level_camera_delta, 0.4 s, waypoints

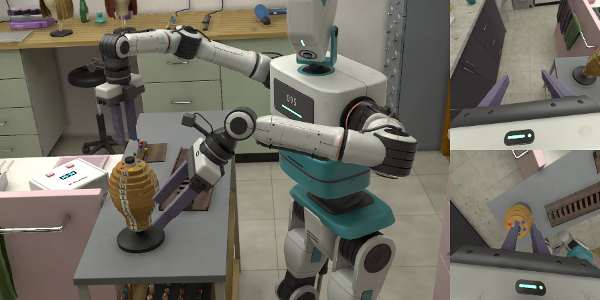R -306 683 1468, -1 100 0, 62 1 78, 31. L -175 669 1068, -70 71 -7, -9 0 100, 91. Base. Camera 994, -2 45 89, 100 6 0

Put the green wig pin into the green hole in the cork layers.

R475570648500534499489 L500500501500500500500 B500500500
